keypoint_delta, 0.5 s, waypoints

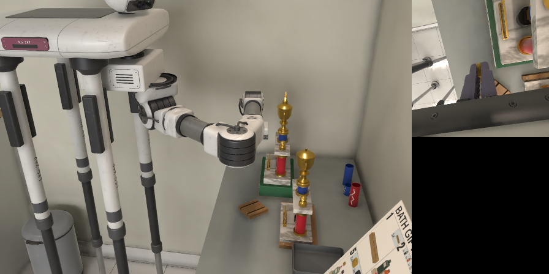R 155 679 1281, 4 97 26, 99 0 -15, 5. Base. Camera 856, -1 44 90, 100 3 0

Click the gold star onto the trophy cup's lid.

R578391358505499498495499499 B500500500
